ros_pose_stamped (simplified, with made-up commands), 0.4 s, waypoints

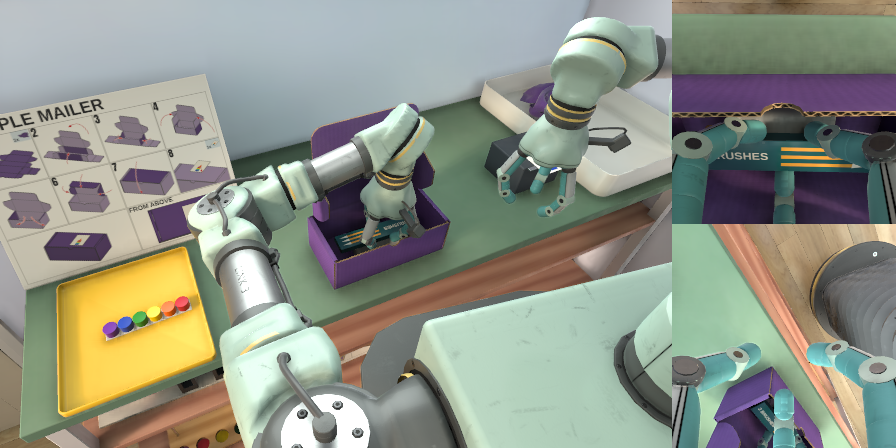R 393 -213 176, 0 0 -100, -64 77 0, 45, tips 0 -31 147, 26 15 147, -26 15 147. L 483 9 53, 10 3 -99, -64 77 -4, 41, tips 0 28 145, 24 -12 145, -27 -15 146. Base. Camera -33 234 665, 67 -18 -73, -26 -97 0
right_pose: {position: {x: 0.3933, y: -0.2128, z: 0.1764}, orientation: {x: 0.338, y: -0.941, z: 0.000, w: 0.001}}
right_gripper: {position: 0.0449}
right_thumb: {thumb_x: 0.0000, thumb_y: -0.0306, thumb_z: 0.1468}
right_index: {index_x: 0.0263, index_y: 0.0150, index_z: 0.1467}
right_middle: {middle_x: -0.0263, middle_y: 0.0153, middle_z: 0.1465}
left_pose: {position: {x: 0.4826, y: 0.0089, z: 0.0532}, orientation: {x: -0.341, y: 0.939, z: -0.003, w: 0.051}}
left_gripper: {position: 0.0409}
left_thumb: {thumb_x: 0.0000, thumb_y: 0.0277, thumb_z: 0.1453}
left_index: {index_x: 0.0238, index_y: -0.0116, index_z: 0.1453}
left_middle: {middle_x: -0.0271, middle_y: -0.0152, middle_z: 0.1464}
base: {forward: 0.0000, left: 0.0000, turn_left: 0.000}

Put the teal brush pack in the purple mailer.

right_pose: {position: {x: 0.3929, y: -0.2129, z: 0.1766}, orientation: {x: 0.338, y: -0.941, z: 0.000, w: 0.001}}
right_gripper: {position: 0.0450}
right_thumb: {thumb_x: 0.0000, thumb_y: -0.0309, thumb_z: 0.1469}
right_index: {index_x: 0.0263, index_y: 0.0153, index_z: 0.1466}
right_middle: {middle_x: -0.0261, middle_y: 0.0148, middle_z: 0.1467}
left_pose: {position: {x: 0.4826, y: 0.0091, z: 0.0395}, orientation: {x: -0.340, y: 0.939, z: -0.005, w: 0.052}}
left_gripper: {position: 0.0259}
left_thumb: {thumb_x: 0.0000, thumb_y: 0.0268, thumb_z: 0.1443}
left_index: {index_x: 0.0218, index_y: -0.0106, index_z: 0.1442}
left_middle: {middle_x: -0.0241, middle_y: -0.0132, middle_z: 0.1453}
